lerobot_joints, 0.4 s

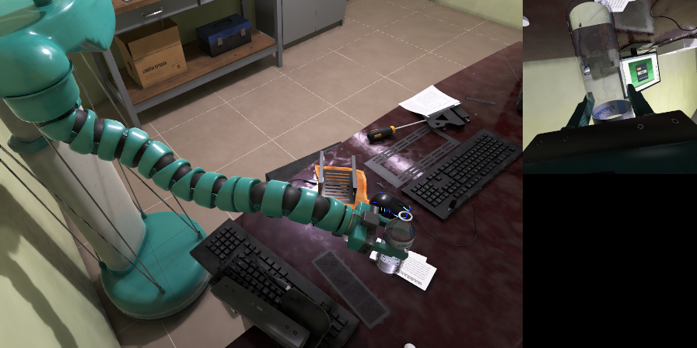R joints -20 20 21 10 27 -10 -6, 965 -321 197, 95 -16 -27, 17 99 0, 58. Torso joints 596. Camera 751 -797 929, -14 66 -73, 99 14 -7
{"j1.pos": -20.3, "j2.pos": 19.8, "j3.pos": 21.4, "j4.pos": 9.8, "j5.pos": 26.6, "j6.pos": -10.0, "j7.pos": -5.7, "grip.pos": 53, "t1.pos": 595.7}

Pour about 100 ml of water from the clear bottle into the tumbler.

{"j1.pos": -31.3, "j2.pos": 13.8, "j3.pos": 31.8, "j4.pos": 17.0, "j5.pos": 27.2, "j6.pos": -16.1, "j7.pos": 22.0, "grip.pos": 50, "t1.pos": 595.7}
